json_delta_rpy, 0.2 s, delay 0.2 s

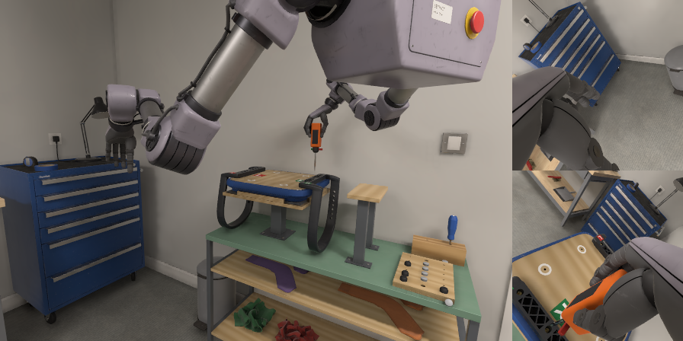R 638 -357 1214, 0 -1 -100, 64 77 -1, 34, tips 24 23 124, 23 73 126, 5 71 125, -13 67 122, -32 66 109. L 592 425 1121, 0 0 -100, -100 0 0, 96, tips 15 12 123, 26 -105 124, 5 -106 125, -16 -106 122, -40 -102 103. Base. Camera -350 486 1263, 86 -47 -17, -48 -88 2

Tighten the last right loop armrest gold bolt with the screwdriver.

{"right": {"position": {"x": 12.1, "y": -19.1, "z": 4.5}, "rotation": {"roll": 0.0, "pitch": 0.5, "yaw": -7.9}, "grip": 0.19, "thumb": {"thumb_x": 1.3, "thumb_y": -0.1, "thumb_z": -0.7}}}
